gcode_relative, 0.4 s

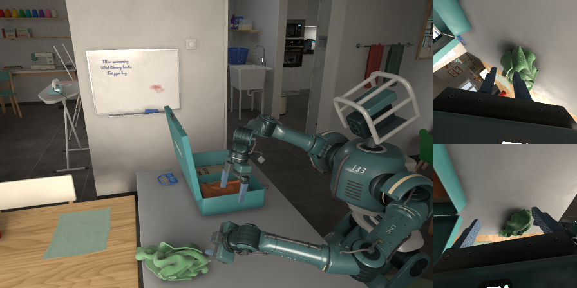R 554 -50 986, 21 5 -98, -24 97 0, 110. L 666 96 886, 32 -72 -61, 45 69 -57, 35. Base. Camera 857 884 1550, -24 -90 -36, -97 26 0

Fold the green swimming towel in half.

T2 G91 G1 X11.8 Y-13.1 Z-20.7
